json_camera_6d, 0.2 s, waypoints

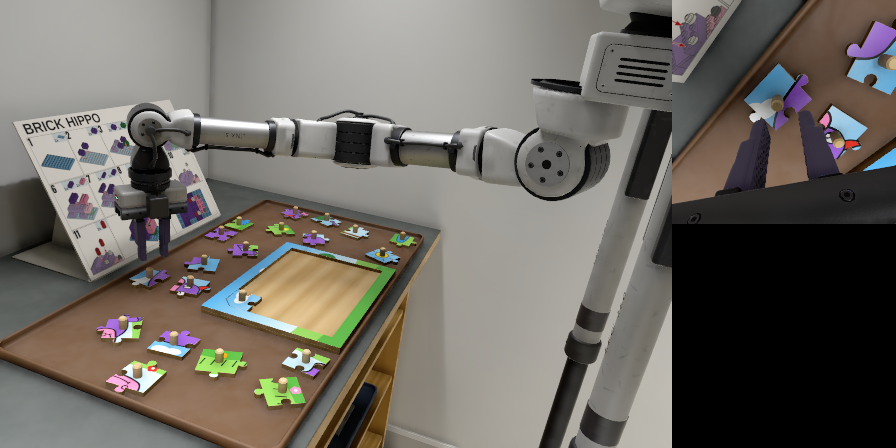R -324 48 960, -9 93 35, 82 -13 55, 27. Base. Camera 482, 10 -93 -35
{"arm": {"position": [-0.324, 0.048, 0.960], "rotation": [-0.563, -0.338, 0.754, 0.822, -0.133, 0.554], "gripper": 0.027}, "base": [0.000, 0.000, 0.000]}

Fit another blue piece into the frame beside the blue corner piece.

{"arm": {"position": [-0.332, 0.046, 0.962], "rotation": [-0.545, -0.348, 0.763, 0.833, -0.122, 0.540], "gripper": 0.027}, "base": [0.000, 0.000, 0.000]}
